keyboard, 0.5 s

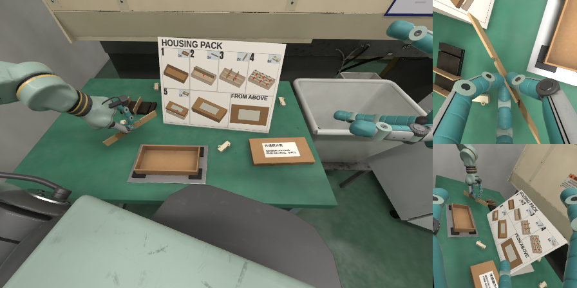R 219 156 206, -86 7 50, 51 4 86, 142, tips 0 -82 147, 71 41 147, -71 41 147. L -290 413 381, 28 88 38, 66 11 -75, 0, tips 0 9 147, 6 -4 146, -6 -5 146. Base. Head 19 53. Camera 503, 0 80 59, 100 0 0

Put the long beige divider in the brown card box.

L> d95 f5 s63 k5 e31 j1 x1
